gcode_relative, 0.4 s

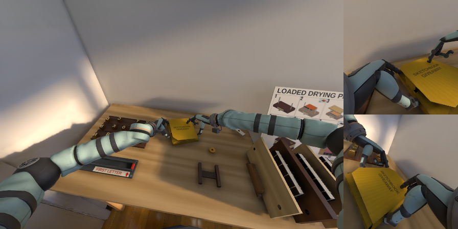R 562 -191 851, 2 43 -90, 86 45 23, 53, tips 14 -8 102, 13 79 106, 5 37 62. L 571 -59 849, 9 -59 -81, -99 6 -15, 52, tips 17 6 103, 13 -79 106, 5 -37 63. Base. Head -8 32. Camera 181 -14 1317, 72 -12 -68, -14 -99 3

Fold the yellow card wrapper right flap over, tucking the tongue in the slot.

T1 G91 G1 X0.3 Y-4.3 Z0.0 A0.6 B-0.1 C0.3 S50.9
T1 M100 (index) 0.2 1.7 0.0
T2 G91 G1 X0.2 Y0.3 Z0.2 A0.0 B0.0 C0.0 S50.2
T2 M100 (index) 0.7 -2.7 -0.6
